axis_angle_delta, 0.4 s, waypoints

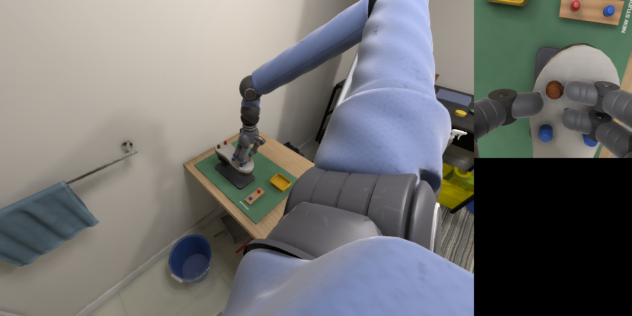R 519 -637 167, 1 0 -100, 6 100 0, 18, tips 0 -21 159, 15 20 160, -15 19 160. Base. Head -50 44. Camera 107 -73 847, 46 -55 -70, -76 -65 0

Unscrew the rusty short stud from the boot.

position: -0.2 -0.5 0.0; rotation: 0.00 0.00 -1.00 46.5; gripper: 1.8; thumb: 0.0 -0.1 0.0; index: 0.0 0.0 0.0; middle: 0.0 0.0 0.0
base: 0.0 0.0 0.0
